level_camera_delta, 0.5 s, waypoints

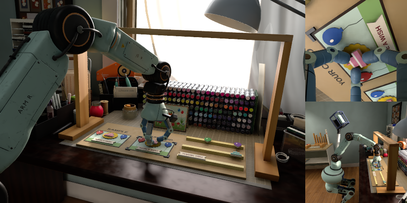R 19 388 836, 0 100 0, -98 0 -20, 24, tips 0 -20 132, 17 10 132, -18 9 133. Base. Camera 408, 1 28 96, 100 -4 0

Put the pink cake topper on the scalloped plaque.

R500503499500500500499t500498500i501501500m499501500 B500500500
